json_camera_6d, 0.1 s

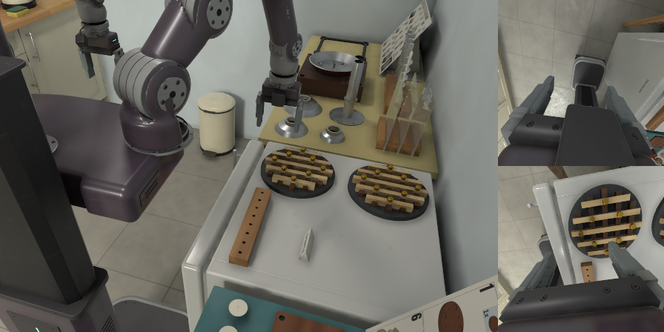R 80 -117 1033, -3 78 62, 97 19 -18, 94. L -411 -260 1075, -3 79 62, 96 19 -19, 94. Base. Camera 704, 3 -79 -62
{"right": {"position": [0.080, -0.117, 1.033], "rotation": [0.256, -0.595, 0.762, 0.966, 0.186, -0.179], "gripper": 0.094}, "left": {"position": [-0.411, -0.260, 1.075], "rotation": [0.269, -0.588, 0.763, 0.963, 0.190, -0.193], "gripper": 0.094}, "base": [0.000, 0.000, 0.000]}

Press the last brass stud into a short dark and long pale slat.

{"right": {"position": [0.081, -0.125, 1.026], "rotation": [0.254, -0.591, 0.766, 0.966, 0.187, -0.177], "gripper": 0.094}, "left": {"position": [-0.410, -0.260, 1.075], "rotation": [0.269, -0.589, 0.762, 0.963, 0.190, -0.193], "gripper": 0.094}, "base": [0.000, 0.000, 0.000]}
